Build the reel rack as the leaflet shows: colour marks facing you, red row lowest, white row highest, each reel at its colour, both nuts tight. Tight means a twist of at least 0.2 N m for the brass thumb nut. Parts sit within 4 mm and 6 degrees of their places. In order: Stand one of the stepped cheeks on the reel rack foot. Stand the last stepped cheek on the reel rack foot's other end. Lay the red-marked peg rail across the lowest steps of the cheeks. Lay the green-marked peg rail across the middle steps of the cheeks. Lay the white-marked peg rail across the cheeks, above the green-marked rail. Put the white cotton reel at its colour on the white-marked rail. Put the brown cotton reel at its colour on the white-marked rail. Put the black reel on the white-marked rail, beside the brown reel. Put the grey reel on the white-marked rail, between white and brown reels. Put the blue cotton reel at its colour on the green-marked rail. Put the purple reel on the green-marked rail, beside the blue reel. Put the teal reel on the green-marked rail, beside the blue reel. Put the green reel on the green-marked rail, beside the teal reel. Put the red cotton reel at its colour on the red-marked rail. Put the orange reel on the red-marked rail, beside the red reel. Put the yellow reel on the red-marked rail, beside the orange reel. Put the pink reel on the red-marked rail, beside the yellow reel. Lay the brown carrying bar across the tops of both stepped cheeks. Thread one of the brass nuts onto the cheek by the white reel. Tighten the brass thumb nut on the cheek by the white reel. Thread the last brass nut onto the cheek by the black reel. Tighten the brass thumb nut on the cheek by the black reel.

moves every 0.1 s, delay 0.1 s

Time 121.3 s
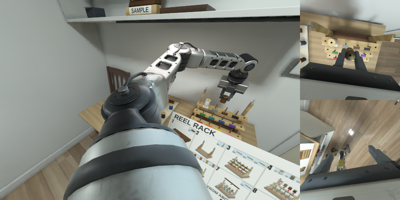C538 R602579167500600500519500402110e557530111 L609587366516597520579500438027e526527349 E580537

L520516498501495499500
L508517500
L502512501500499500500
L501506501
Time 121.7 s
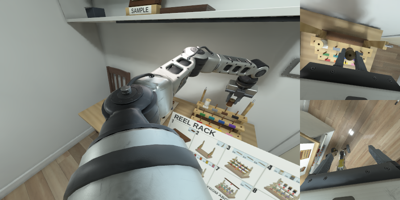C538 R602579167500600500519500402110e557530111 L617592365515596522583500444027e538529342 E580537

L500502500
hold
hold
hold
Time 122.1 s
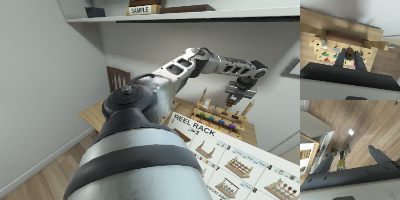C538 R602579167500600500519500402110e557530111 L617593365515597522583500444027e538530342 E580537

L500500500
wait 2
L501502500
L501504501
L501506501
L500507500
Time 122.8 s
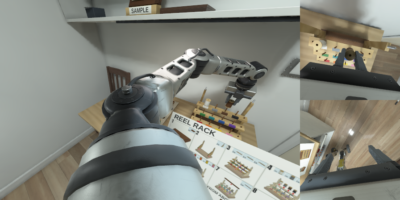C538 R602579167500600500519500402110e557530111 L617594365514597522583500444027e539530342 E580537

L500508500
L500510500
L500515500
L500518500
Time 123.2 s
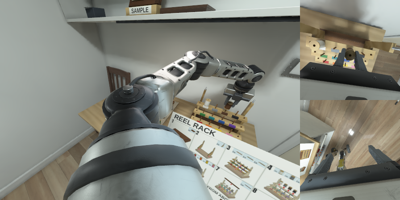C538 R602579167500600500519500402110e557530111 L617600365514597522583500444027e539533341 E580537

L500516500
L500511500
L500506500
hold
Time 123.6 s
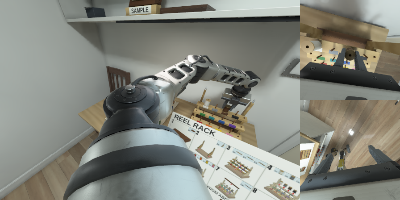C538 R602579167500600500519500402110e557530111 L617604366515597522583500444027e540535341 E580537

hold
hold
L500502500500500500512
hold
hold
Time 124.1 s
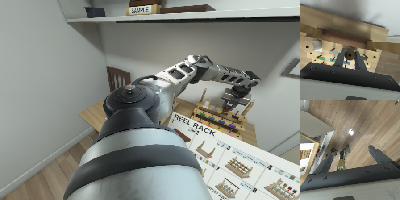C538 R602579167500600500519500402110e557530111 L617605366514596522583500444040e540536341 E580537

hold
L500491499
L500478500
L496470501e494484505
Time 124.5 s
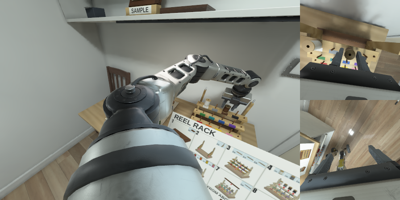C538 R602579167500600500519500402110e557530111 L617601365515596522583500444039e539534341 E580537

L489470502e487482509
L479479504500500500506
L468494506
L458505508
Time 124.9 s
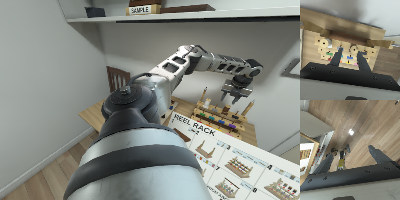C538 R602579167500600500519500402110e557530111 L611592366515596522583500444045e533529345 E580537

L451510509
L448511509
L447511509
L447511509
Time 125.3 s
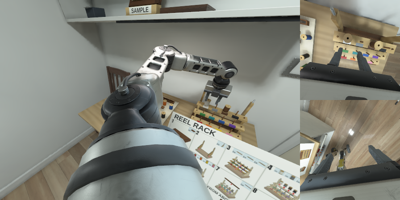C538 R602579167500600500519500402110e557530111 L589596370515596522583500444045e513530354 E580537

L447511509
L447511509
L447511509
L447511510
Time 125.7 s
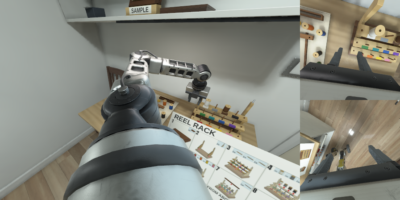C538 R602579167500600500519500402110e557530111 L566600373515596522583500444045e489535356 E580537

L447511510e451515488
L447511509e451518484
L447512509e452516480
L450517509e460510480
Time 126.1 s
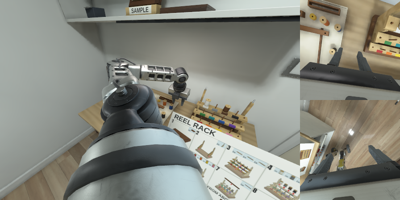C538 R602579167500600500519500402110e557530111 L542605377515596522583500444045e467542351 E580537

L456525508e469506482
L468531506e480504487
L482533503e493503495
L493528502e500502500
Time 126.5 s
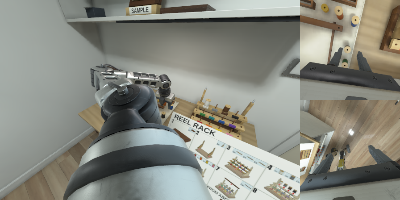C538 R602579167500600500519500402110e557530111 L525617380515596522583500444045e452545343 E580537

L498519501
L500509500
L500503499
hold
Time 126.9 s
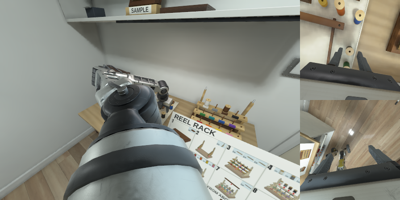C538 R602579167500600500519500402110e557530111 L524624380515596522583500444045e453546343 E580537

L500500500
hold
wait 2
L501509500499500500500
L501518500
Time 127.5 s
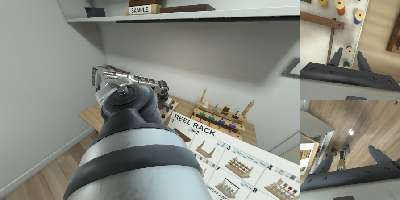C538 R602579167500600500519500402110e557530111 L524625380515597521583500444045e454546344 E580537

L500520500
L500518500
L500513500e508496505
L500508500e508494505
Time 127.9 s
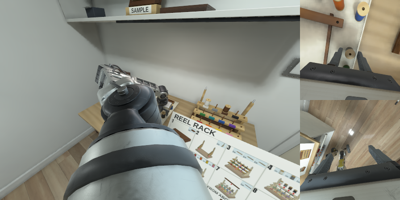C538 R602579167500600500519500402110e557530111 L524632380515597521583500444045e457545346 E580537

L500504500e504494503
Le501497501
L500500500
L500500500500500500460
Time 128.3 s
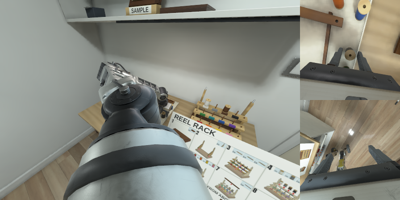C538 R602579167500600500519500402110e557530111 L525634380515597521583500444045e459543347 E580537

L500500500500500500460
L500500500500500500469
hold
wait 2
L502489499
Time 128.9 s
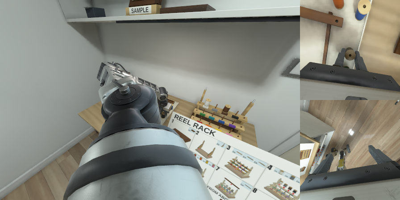C538 R602579167500600500519500402110e557530111 L524634380515597521583500444029e459543347 E580537

L506479498
L516479496
L527482494
L539480492e525498512
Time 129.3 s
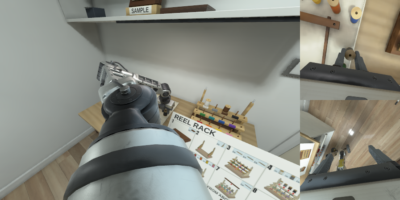C538 R602579167500600500519500402110e557530111 L529627379515597521583500444029e458543347 E580537

L545478490e530497513
L548476489e535495513
L548476489
L547477489
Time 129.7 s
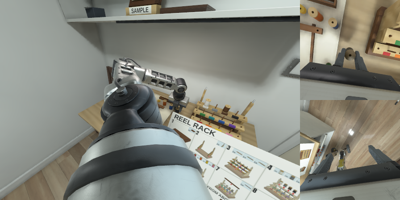C538 R602579167500600500519500402110e557530111 L552615374515597521583500444029e476540354 E580537

L547477489
L548476489
L548477489
L548477489
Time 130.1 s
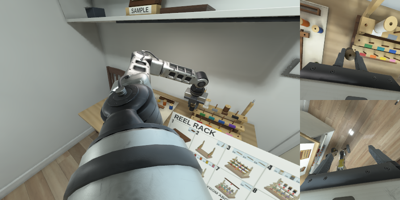C538 R602579167500600500519500402110e557530111 L570606370514597521583500444029e490535357 E580537

L547477489
L547476489
L548476489e546484487
L548476489
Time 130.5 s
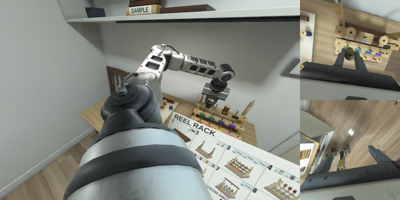C538 R602579167500600500519500402110e557530111 L594595365514597521583500444029e515527353 E580537

L548476489
L547477489
L548479489
L547486490
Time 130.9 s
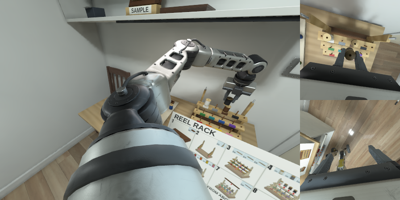C538 R602579167500600500519500402110e557530111 L615585361514597521583500444029e536524343 E580537

L544498491
L530513494501500499500
L514524497
L504522501
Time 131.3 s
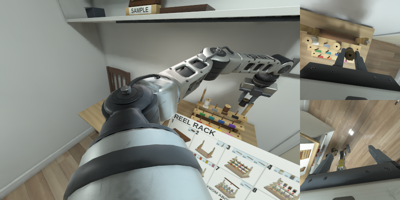C538 R602579167500600500519500402110e557530111 L628589358515597521583500444029e550530332 E580537

L501514501
L500507500
hold
hold
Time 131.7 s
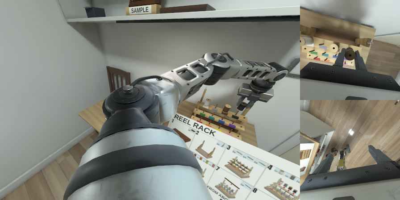C538 R602579167500600500519500402110e557530111 L629593358515597521583500444029e550532331 E580537

hold
L500499501
hold
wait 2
L500505500
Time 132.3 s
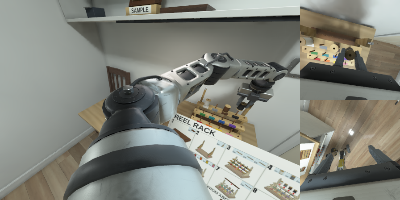C538 R602579167500600500519500402110e557530111 L628593358515597521583500444029e550532331 E580537

L500510500500500501500
L500511500
L500511500e502502497
L500515500
